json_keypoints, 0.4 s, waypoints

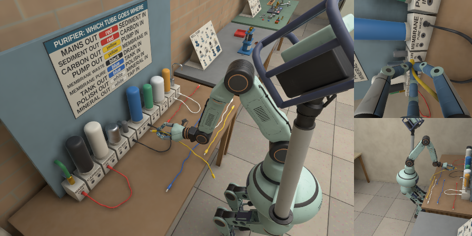R 537 111 922, 94 14 -31, -34 39 -85, 3, tips 0 -11 148, 7 5 146, -7 6 146. Base. Camera 48 754 1766, 37 -63 -68, -86 -51 0
{"arm": {"points": [424.1, 93.6, 959.3, 540.8, 106.5, 932.0, 533.0, 115.5, 912.5], "thumb": [0.0, -10.7, 147.7], "index": [6.9, 5.4, 146.0], "middle": [-6.7, 5.8, 146.1]}, "base": [0.0, 0.0, 0.000]}

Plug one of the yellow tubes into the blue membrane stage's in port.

{"arm": {"points": [460.8, 104.2, 895.1, 580.5, 110.0, 883.2, 576.6, 116.7, 864.7], "thumb": [0.0, -4.2, 144.9], "index": [3.5, 2.6, 144.1], "middle": [-3.5, 1.8, 144.1]}, "base": [-0.1, 0.0, 0.000]}
